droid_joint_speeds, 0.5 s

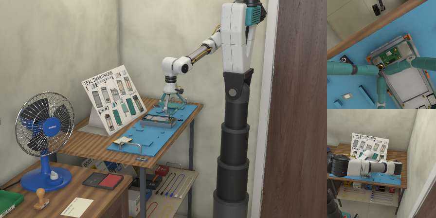R joints 56 54 -97 116 54 -69 32, 428 -226 36, 1 0 -100, 79 61 1, 11, tips 0 -12 167, 11 6 167, -10 6 167. Torso joints 547. Base. Camera -507 1681 809, 43 -84 -32, -89 -46 1

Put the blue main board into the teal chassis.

[0.08, -0.16, -0.09, 0.06, -0.03, -0.08, -0.34, 0.89, 0.000, -0.009, 0.000, 0.006, 0.004, 0.000, -0.009, 0.005, 0.001, 0.000, 0.000, 0.000, 0.000]
